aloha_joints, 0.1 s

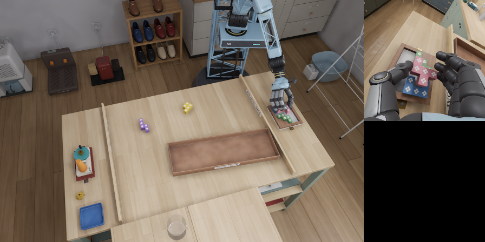R joints 8 31 33 124 30 -31 32, 776 229 928, 79 20 -58, 44 -84 32, 52, tips 0 -40 175, 30 35 177, 0 35 177, -30 44 178. Torso joints 397. Base. Camera 1806 -381 2241, -57 -1 -82, -2 100 0
[0.147, 0.540, 0.578, 2.164, 0.517, -0.545, 0.552, 0.34, 0.000, -0.040, 0.175, 0.030, 0.035, 0.177, 0.000, 0.035, 0.177, -0.030, 0.044, 0.178, 0.397, 0.000, 0.000, 0.000]

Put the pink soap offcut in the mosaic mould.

[0.146, 0.547, 0.578, 2.165, 0.513, -0.553, 0.554, 0.25, 0.000, -0.034, 0.174, 0.030, 0.036, 0.177, 0.000, 0.036, 0.177, -0.030, 0.034, 0.177, 0.397, 0.000, 0.000, 0.000]
